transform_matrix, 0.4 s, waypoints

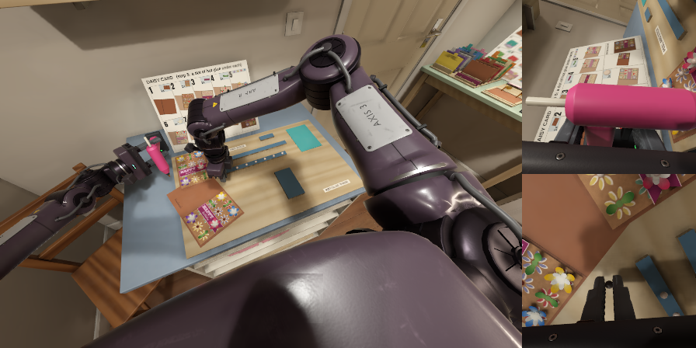R 516 -37 49, 0 0 -100, 88 -48 0, 9. L 659 136 144, 51 -85 -11, -21 0 -98, 48. Base. Head -23 55. Camera 124 -26 599, 53 -22 -82, -38 -92 0
right matrix: 0.481 0.877 0.003 0.516 0.877 -0.481 0.002 -0.037 0.003 0.002 -1.000 0.049; gripper: 0.009
left matrix: -0.835 -0.209 0.508 0.659 -0.520 0.000 -0.854 0.136 0.179 -0.978 -0.108 0.144; gripper: 0.048
base: 0.000 0.000 0.000
head: -0.395 0.959

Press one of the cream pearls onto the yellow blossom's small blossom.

right matrix: 0.449 0.893 0.003 0.461 0.893 -0.449 -0.004 -0.009 -0.002 0.004 -1.000 0.049; gripper: 0.006
left matrix: -0.836 -0.208 0.509 0.659 -0.520 0.000 -0.854 0.136 0.178 -0.978 -0.108 0.144; gripper: 0.047
